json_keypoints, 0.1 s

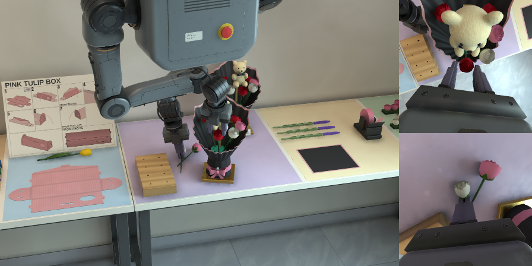R 345 -102 21, -10 -18 -98, -43 -88 21, 2. L 118 -144 242, 32 -21 -92, -65 -76 -5, 38. Base. Camera -1434 636 1227, 79 -36 -50, -41 -91 1
{"right": {"points": [356.4, -80.3, 138.8, 349.8, -92.6, 19.1, 340.1, -112.3, 23.7]}, "left": {"points": [79.0, -118.5, 353.0, 99.3, -166.0, 240.9, 136.7, -122.0, 244.0]}, "base": [0.0, 0.0, 0.000]}

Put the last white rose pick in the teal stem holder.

{"right": {"points": [356.6, -79.7, 138.8, 349.6, -93.2, 19.4, 340.9, -110.7, 23.5]}, "left": {"points": [78.9, -92.2, 368.7, 94.8, -154.9, 262.1, 129.4, -97.1, 254.8]}, "base": [0.1, 0.2, 0.000]}
